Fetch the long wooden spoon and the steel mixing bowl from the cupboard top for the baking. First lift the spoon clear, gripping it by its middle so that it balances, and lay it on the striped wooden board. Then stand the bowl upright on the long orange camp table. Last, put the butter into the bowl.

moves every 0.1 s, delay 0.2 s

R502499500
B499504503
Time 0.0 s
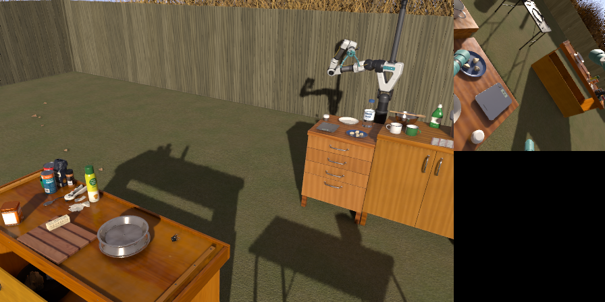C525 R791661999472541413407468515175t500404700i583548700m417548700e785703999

B495515510
R504498498 B489530518
B484543525
B481551530
B481553533
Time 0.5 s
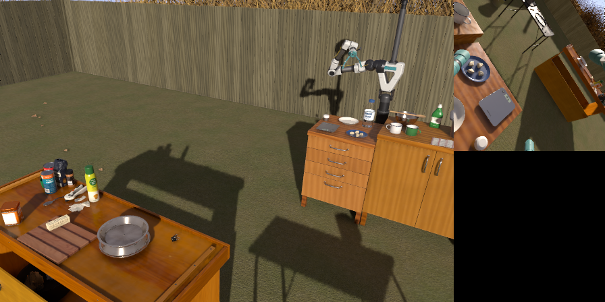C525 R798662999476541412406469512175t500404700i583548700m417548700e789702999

B482549531
B485541526
B489528519
B494513510
hold
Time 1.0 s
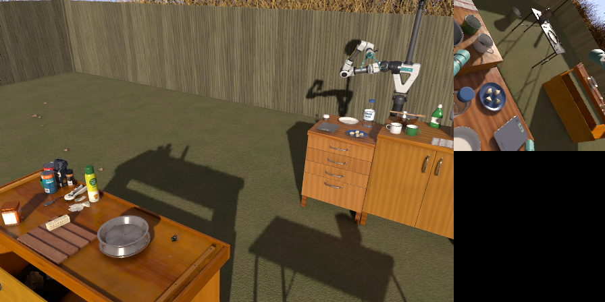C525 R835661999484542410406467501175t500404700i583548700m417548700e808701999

hold
hold
hold
hold
hold
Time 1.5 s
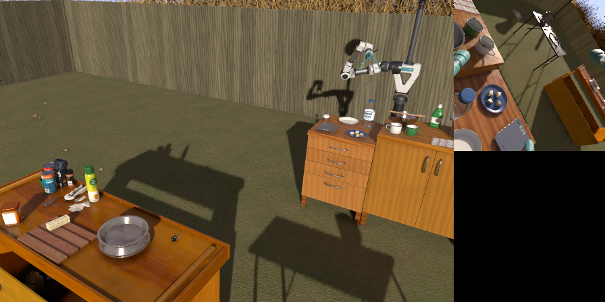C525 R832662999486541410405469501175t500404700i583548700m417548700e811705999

hold
hold
hold
hold
Rt500501499i498499499m502499499 B500500500
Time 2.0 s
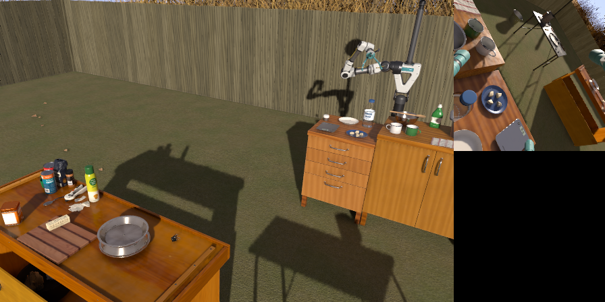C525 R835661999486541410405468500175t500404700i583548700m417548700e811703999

R502499500t500511502i489494503m511494503
Rt500521505i482490505m518490505
Rt500521505i482490505m518490505
Rt500521504i486492503m514492503
Rt500521503i491494501m509494501
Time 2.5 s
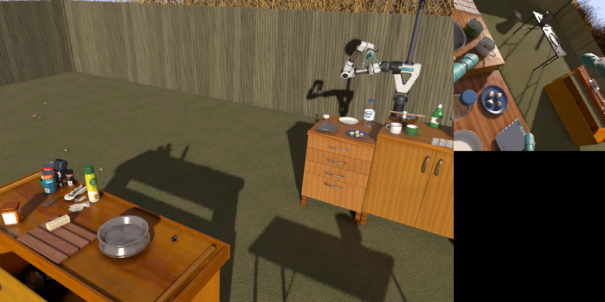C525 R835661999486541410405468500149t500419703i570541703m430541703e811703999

Rt500521502i493496500m507496500
Rt500521500i494496499m506496499
Rt500521499i494497499m506497499
Rt500521499i494497499m506497499
Rt500520498i494497499m506497499
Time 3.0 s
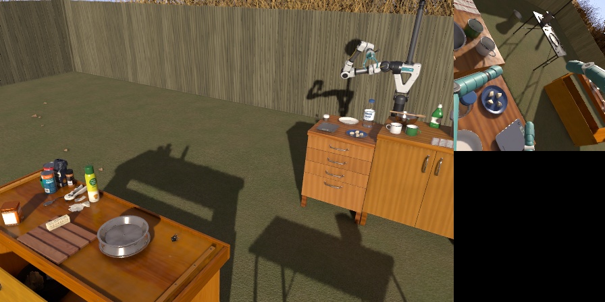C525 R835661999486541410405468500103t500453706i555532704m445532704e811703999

Rt500515497i494497499m506496499
Rt500510497i494497499m506497499
Rt500507496i495497498m505497498
Rt500507497i495497498m505497498
R503498500i495497498m505497498
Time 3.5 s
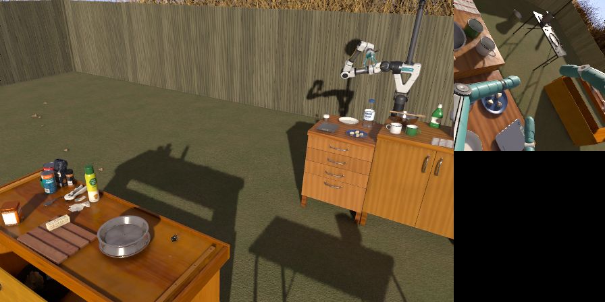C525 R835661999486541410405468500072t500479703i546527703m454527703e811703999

R504497500t500502499i495497498m505497498
R505497500
hold
R503498500
hold
